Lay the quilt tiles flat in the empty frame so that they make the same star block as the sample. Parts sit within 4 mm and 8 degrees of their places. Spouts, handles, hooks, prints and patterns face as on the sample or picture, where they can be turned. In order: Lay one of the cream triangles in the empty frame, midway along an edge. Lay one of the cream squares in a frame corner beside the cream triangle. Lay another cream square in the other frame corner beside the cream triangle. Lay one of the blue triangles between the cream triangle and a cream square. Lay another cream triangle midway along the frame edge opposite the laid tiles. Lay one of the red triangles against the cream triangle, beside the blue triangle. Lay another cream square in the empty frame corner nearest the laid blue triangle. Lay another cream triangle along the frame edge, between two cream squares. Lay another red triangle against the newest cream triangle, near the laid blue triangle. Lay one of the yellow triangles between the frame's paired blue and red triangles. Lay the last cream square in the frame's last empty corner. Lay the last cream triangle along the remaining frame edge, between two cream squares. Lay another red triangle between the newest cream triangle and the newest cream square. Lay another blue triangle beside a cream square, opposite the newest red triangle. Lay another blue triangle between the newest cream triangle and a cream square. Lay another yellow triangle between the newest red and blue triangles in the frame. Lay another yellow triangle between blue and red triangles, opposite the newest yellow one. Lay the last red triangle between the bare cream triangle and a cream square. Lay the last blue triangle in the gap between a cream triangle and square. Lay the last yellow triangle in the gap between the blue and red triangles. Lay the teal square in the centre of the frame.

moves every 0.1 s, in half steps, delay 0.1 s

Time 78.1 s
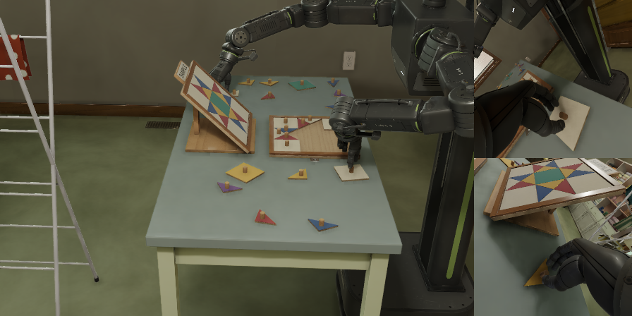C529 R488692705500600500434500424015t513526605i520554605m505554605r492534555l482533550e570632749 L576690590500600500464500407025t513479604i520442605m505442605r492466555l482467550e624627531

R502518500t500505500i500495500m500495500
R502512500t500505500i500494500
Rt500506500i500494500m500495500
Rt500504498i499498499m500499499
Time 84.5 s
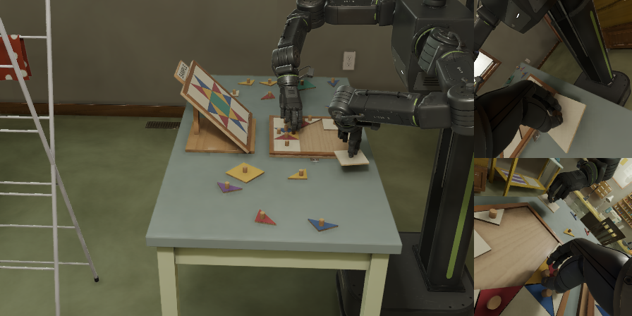C529 R543689646500600500509500400023t513522605i521557605m505558605r492534555l482534549e564628736 L576685594500600500462500408007t513471604i520453605m505451605r492466553l482466548e622625531

R455486589498560500500e529462572 L499500546500508500500
R443494611498576500500l500499501e539460584 L499500546500508500500
R435498627498586500500e545460584 L497500546500508500500
R430502637500592500500 L497502546500508500500
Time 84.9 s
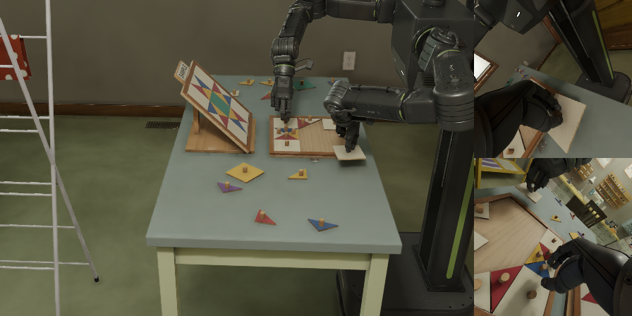C529 R536686658500600500481500402024t513521605i520558605m505558605r492534555l482533550e568622746 L576685601500600500458500409007t513471604i520453605m505451605r492466553l482466548e615624532

R428500639500596500500 L499502548500508500500
R428500641500598500500 L499502548
R428500641500598500500 L499502548502506500500
R426502643500598500500 L499500546502508502500
